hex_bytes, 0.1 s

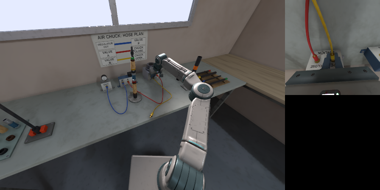R 95 481 766, -18 90 40, -92 0 -40, 13. Base. Camera 541, 0 68 73, 100 0 0

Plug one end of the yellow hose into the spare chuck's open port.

7D98038157FD7EE800FF17FC8007FD
